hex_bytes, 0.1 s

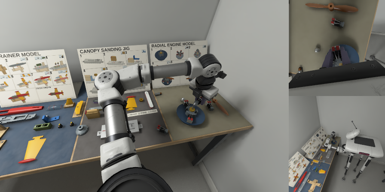R 288 399 394, 26 95 15, 52 -1 -85, 24. Base. Head -11 43. Camera 497, 0 68 73, 100 0 0

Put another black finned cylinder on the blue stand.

7F081680D7F980B80CFFF800800800800800
